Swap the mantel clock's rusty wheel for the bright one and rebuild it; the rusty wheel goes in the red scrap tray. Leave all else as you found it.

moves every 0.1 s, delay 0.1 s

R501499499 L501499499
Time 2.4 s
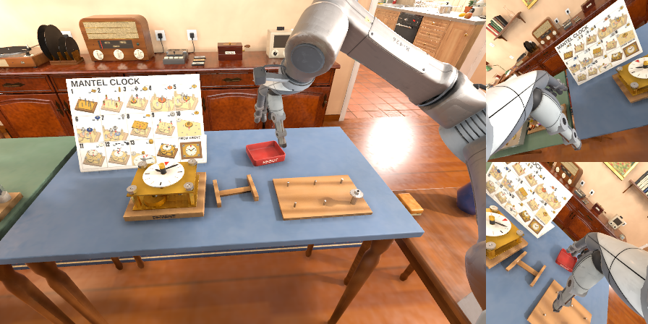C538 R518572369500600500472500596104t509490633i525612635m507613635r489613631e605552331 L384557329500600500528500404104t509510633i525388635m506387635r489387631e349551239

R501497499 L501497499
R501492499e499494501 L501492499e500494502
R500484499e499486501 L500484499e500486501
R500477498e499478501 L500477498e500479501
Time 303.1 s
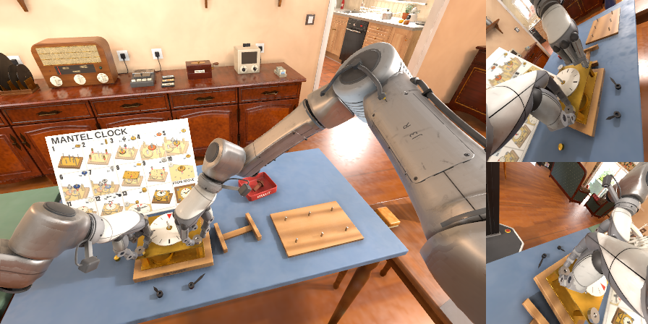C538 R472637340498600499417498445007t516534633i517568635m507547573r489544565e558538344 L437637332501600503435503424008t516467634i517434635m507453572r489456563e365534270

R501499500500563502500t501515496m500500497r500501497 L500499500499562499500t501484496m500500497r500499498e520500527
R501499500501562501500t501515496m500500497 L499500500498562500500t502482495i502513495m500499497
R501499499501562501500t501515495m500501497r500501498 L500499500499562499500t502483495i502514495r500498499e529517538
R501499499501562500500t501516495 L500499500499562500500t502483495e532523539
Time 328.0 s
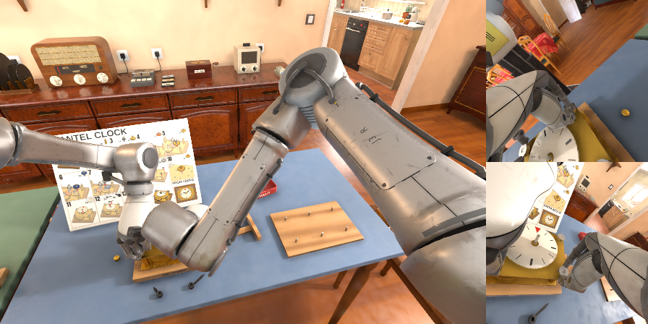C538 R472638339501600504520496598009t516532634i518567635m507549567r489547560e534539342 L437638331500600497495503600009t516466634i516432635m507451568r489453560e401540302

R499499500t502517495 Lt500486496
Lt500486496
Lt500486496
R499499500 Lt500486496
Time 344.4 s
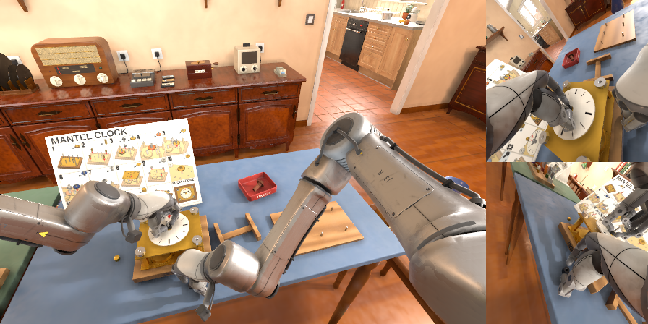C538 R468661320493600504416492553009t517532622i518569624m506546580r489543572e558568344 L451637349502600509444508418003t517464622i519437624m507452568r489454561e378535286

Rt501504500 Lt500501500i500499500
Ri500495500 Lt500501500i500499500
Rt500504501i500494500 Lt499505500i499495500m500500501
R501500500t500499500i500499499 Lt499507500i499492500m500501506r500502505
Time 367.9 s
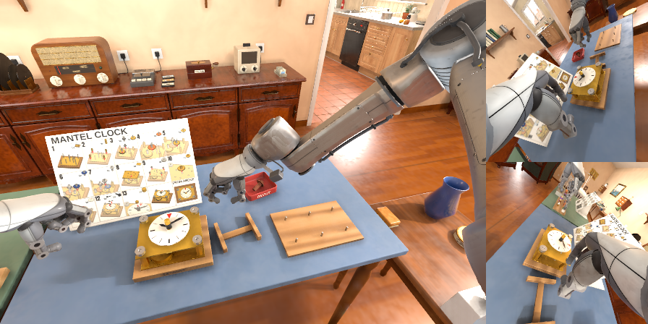C538 R490622357491600500400491498015t516529622i518573624m507547580r489543571e584521335 L411611321505600507444508418019t516474622i517425624m506453580r489456571e358512237

hold
hold
hold
hold
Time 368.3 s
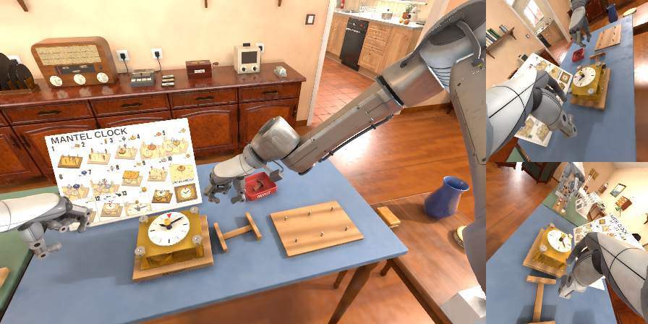C538 R490622357491600500400491498015t516529622i518573624m507547580r489543571e584521335 L411611321505600507444508418019t516474622i517425624m506453580r489456571e358512237

hold
hold
hold
hold
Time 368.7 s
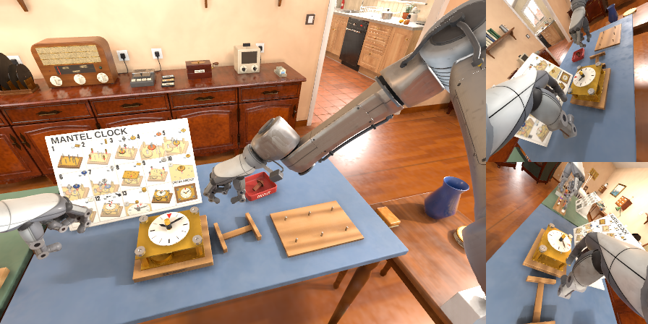C538 R490622357491600500400491498015t516529622i518573624m507547580r489543571e584521335 L411611321505600507444508418019t516474622i517425624m506453580r489456571e358512237

done
